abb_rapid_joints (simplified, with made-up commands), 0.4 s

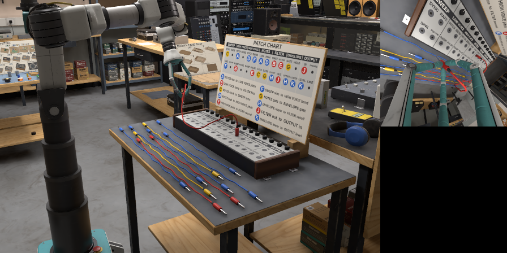R joints 97 -6 -111 63 -89 96 -35, 540 60 184, 9 -44 -89, 19 -87 45, 10, tips 0 -9 199, 11 5 199, -11 5 199. Torso joints 449. Base. Camera -19 -1448 607, 34 88 -34, 93 -37 -2
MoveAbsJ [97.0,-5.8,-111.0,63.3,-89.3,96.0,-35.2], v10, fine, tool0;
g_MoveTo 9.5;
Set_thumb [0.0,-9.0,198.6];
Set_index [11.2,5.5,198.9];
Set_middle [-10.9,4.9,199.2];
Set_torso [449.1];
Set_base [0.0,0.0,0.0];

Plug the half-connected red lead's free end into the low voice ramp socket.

MoveAbsJ [91.1,-15.8,-118.3,45.8,-94.4,98.2,-41.7], v200, fine, tool0;
g_MoveTo 0.0;
Set_thumb [0.0,-7.2,198.0];
Set_index [1.2,3.3,195.8];
Set_middle [0.0,2.8,195.4];
Set_base [0.0,0.1,0.0];
